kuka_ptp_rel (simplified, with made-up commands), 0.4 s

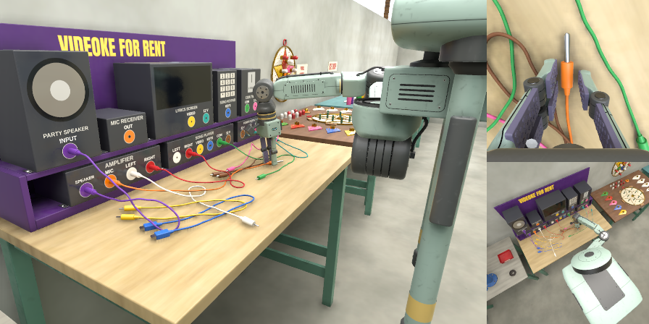R joints 85 108 -91 106 102 -91 143, 620 -280 22, -8 -13 -99, -84 54 0, 24. Torso joints 560. Base. Camera 130 733 369, 49 -82 -31, -86 -52 1

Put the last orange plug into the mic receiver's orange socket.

PTP_REL {A1 -1.31, A2 -0.14, A3 -0.06, A4 0.09, A5 0.02, A6 -0.08, A7 1.38}
